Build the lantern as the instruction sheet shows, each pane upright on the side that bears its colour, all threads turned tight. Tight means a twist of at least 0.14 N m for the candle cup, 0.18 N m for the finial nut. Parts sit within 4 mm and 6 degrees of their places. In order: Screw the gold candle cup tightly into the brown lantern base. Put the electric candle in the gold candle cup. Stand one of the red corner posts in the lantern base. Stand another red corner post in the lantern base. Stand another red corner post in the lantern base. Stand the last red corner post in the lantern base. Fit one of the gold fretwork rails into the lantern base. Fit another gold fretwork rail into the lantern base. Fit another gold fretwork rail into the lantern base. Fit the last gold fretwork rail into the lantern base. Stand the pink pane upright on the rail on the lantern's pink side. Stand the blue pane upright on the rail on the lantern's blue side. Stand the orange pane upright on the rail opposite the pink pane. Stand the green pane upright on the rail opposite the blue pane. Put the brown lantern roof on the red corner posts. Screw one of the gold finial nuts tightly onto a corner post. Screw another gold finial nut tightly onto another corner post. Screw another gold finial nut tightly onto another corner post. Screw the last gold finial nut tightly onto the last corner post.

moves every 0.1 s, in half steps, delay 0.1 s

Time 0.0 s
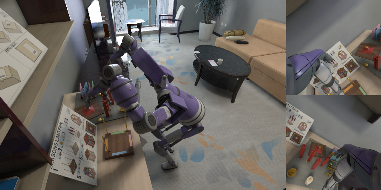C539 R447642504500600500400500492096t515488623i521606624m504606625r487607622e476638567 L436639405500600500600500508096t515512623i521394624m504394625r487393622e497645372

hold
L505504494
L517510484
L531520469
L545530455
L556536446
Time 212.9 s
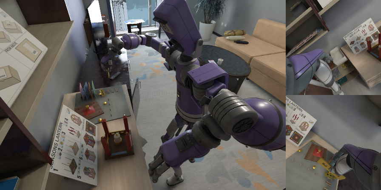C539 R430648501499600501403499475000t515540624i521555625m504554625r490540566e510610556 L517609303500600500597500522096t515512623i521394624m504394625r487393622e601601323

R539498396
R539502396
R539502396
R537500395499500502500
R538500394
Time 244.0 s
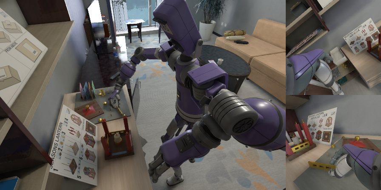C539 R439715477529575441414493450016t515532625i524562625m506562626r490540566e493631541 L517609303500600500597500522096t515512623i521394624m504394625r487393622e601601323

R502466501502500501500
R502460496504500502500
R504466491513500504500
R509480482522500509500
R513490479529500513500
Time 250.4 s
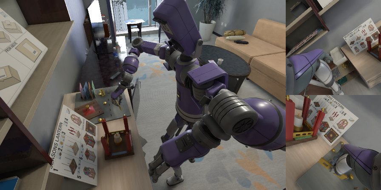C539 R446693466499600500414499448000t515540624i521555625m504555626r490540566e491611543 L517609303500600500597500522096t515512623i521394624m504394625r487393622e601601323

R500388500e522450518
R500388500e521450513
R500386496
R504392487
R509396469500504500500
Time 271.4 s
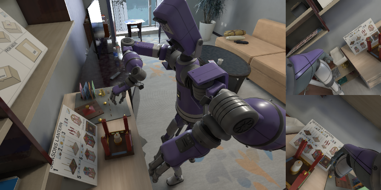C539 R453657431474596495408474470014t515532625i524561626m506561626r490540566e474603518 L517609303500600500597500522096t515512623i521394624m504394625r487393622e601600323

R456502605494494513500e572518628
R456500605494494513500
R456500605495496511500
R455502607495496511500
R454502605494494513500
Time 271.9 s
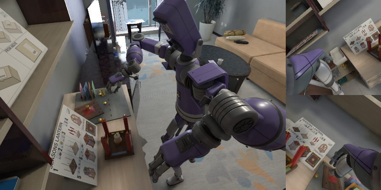C539 R441658458464593489413462467014t515532625i524561626m506561626r490540566e497608548 L517609303500600500597500522096t515512623i521394624m504394625r487393622e601601323

R454502605494494513500
R456500605494494513500
R455500607494496513500
R455500603494494513500
R454502605494494513500
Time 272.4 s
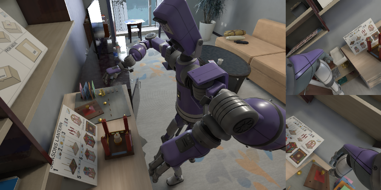C539 R429658486455587482420451465014t515532625i524561626m506561626r490540566e519613561 L517609303500600500597500522096t515512623i521394624m504394625r487393622e601601323

R456502601494494513500
R457504604492494512500
R460510594493494510500
R465518583494496508500
R470532568496496507500
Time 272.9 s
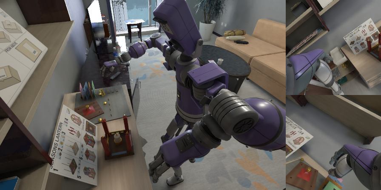C539 R418660512448581474427442464014t515532625i524561626m506561626r490540566e524614562 L517609303500600500597500522096t515512623i521394624m504394625r487393622e601601323

R474546561496498509500
R476554553496498507500
R480574544497498505500e446500482
R487596529e439510474
R489602517e443530471
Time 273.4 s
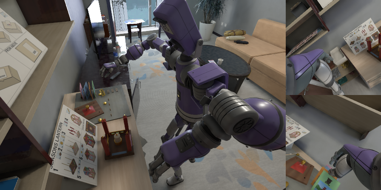C539 R411675526444577470432436464014t515532625i524561626m506561626r490540566e513615558 L517609303500600500597500522096t515512623i521394624m504394625r487393622e601601323

R500618504e446554469
R501610498
R503604499
R502582501
R500558500
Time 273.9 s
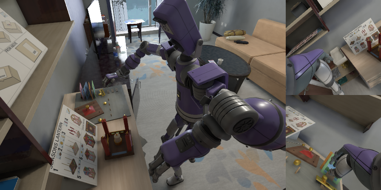C539 R411703527444577469432436464014t515532625i524561626m506561626r490540566e501629549 L517609303500600500597500522096t515512623i521394624m504394625r487393622e601601323

R500528500
hold
R500502500
hold
hold
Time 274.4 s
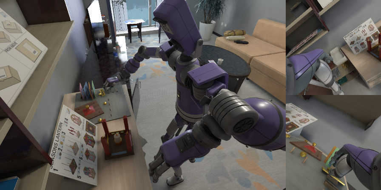C539 R411708527444577470432436464014t515532625i524561626m506561626r490540566e500632547 L517609303500600500597500522096t515512623i521394624m504394625r487393622e601601323

hold
R501500498501504503500
R502502496500510504500
R502508492501516507500
R501510489502520510500
R501512485502526510500
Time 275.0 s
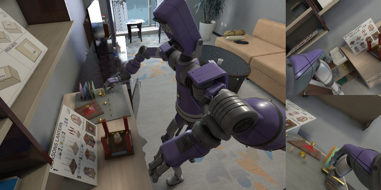C539 R411709526438575475432434469014t515532625i524561626m506561626r490540566e502633548 L517609303500600500597500522096t515512623i521394624m504394625r487393622e601601323

R502512483504532511500
R502514483505534512500
R502516483505536512500e490524484
R502516483505536512500
R501514485505534512500
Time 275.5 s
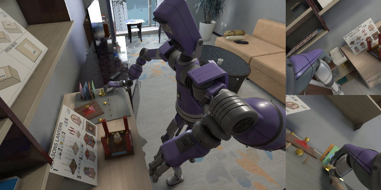C539 R411712523427568497432427487014t515532625i524561626m506561626r490540566e501639545 L517609303500600500597500522096t515512623i521394624m504394625r487393622e601601323

R500514487506530510500
R499512488505524507500
R500508491504518506500
R501504494503512504500
R501502498
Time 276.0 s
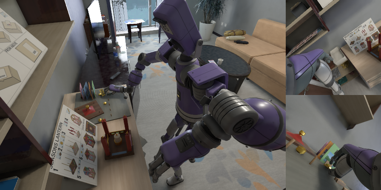C539 R411715520424563517436423499014t515532625i524561626m506561626r490540566e499645540 L517609303500600500597500522096t515512623i521394624m504394625r487393622e601601323

hold
hold
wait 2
R493504501
R485508504
R480508504
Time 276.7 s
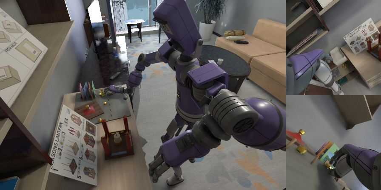C539 R410716520424562518437423500014t515532625i524561626m506561626r490540566e499646539 L517609303500600500597500522096t515512623i521394624m504394625r487393622e601601323

R480506504
R483504503t500499500
R485502504
R487502503
R488500501t500497501
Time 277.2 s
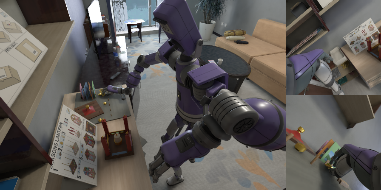C539 R405716521424562518437423500012t515534624i524561626m506561626r490540566e497648536 L517609303500600500597500522096t515512623i521394624m504394625r487393622e601601323

R490498502t500496501
R492498503499500502500
hold
Rt501497500
hold
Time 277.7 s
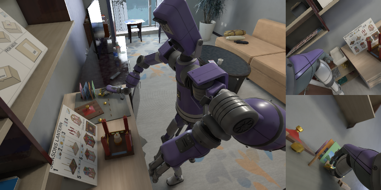C539 R404716522424562518437422500013t515533624i524561626m506561626r490540566e497648536 L517609303500600500597500522096t515512623i521394624m504394625r487393622e601601323

hold
Rt501497501
hold
Rt501499500i498497500m499497500
Rt500504500i498496499
